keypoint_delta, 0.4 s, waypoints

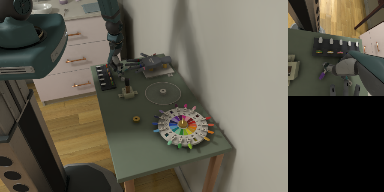R -119 683 1005, 55 80 -24, -73 60 33, 0, tips 56 45 117, 20 47 122, 5 34 82. Base. Camera 1517, -1 64 77, 100 2 0

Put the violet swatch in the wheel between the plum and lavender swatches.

R502501499501500500501500500t500499500i500500500m500500500 B500500500
